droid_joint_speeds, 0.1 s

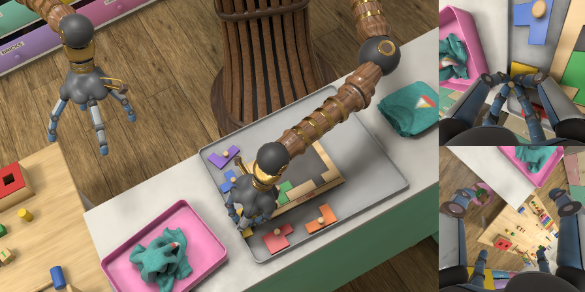R joints 85 99 -75 121 84 -87 103, 610 -516 1098, 36 -19 -91, 33 -89 32, 195, tips 0 -110 179, 109 0 179, 0 109 179, -109 0 179. L joints 10 74 -79 67 76 -69 33, 831 -153 841, 17 -39 -91, -90 31 -30, 16, tips 0 19 179, 18 0 180, 0 -17 180, -16 0 180. Torso joints 229. Camera 1368 -42 2202, -50 -10 -86, 7 98 -16

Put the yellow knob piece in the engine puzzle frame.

[0.00, 0.00, 0.00, 0.00, 0.00, 0.00, 0.00, 0.00, 0.000, 0.000, 0.000, 0.000, 0.000, 0.000, 0.000, 0.000, 0.000, 0.000, 0.000, 0.000, 0.00, 0.00, 0.00, 0.00, 0.00, 0.00, 0.00, 1.00, 0.000, -0.063, -0.031, -0.086, 0.001, -0.055, 0.000, 0.086, -0.049, 0.082, 0.001, -0.039, 0.000]
